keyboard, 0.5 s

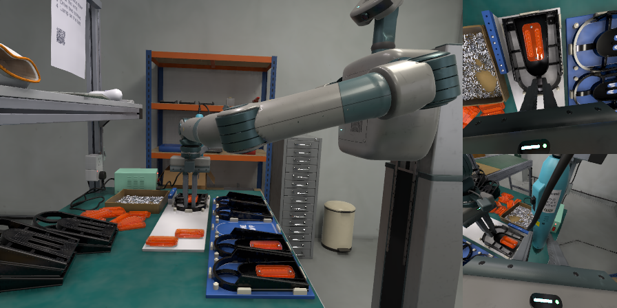R -128 150 1189, -76 58 -31, -37 1 93, 36. L -130 307 950, 0 100 0, 100 0 5, 13. Base. Camera 328, 0 13 99, 100 -4 0

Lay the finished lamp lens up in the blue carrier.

R> x10 L> d3 r41 s4 e3 x13
